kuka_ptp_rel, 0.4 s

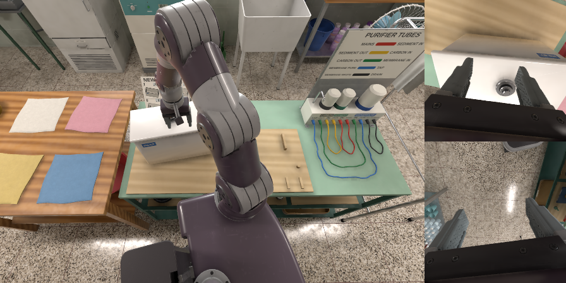R joints 27 -5 21 125 0 38 -27, 293 -308 451, 0 0 -100, 0 100 0, 94. L joints 109 29 9 112 1 29 -28, -56 537 364, 1 1 -100, -99 14 -1, 70. Torso joints 902. Base. Head 76 60. Camera -44 65 1001, 12 49 -86, 97 -24 0

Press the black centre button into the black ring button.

R: PTP_REL {A1 0.09, A2 0.08, A3 0.01, A4 -0.07, A5 0.03, A6 -0.01, A7 -0.12}
L: PTP_REL {A1 0.07, A2 -1.02, A3 0.43, A4 1.43, A5 0.03, A6 -0.87, A7 -0.11}
